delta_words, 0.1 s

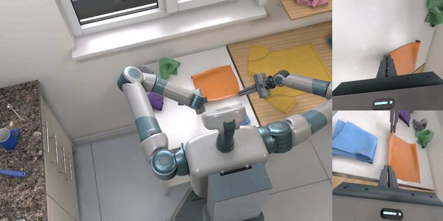R 273 1724 1149, -72 68 14, -20 -40 89, 4. L 55 1727 1105, 13 84 52, -19 -49 85, 3. Base. Camera 2536, -7 85 52, 100 8 0

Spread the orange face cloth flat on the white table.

R right 1 down 4 near 6 tipaway 0 open 1 L right 1 down 4 near 6 tipaway 0 open 1 B500500500
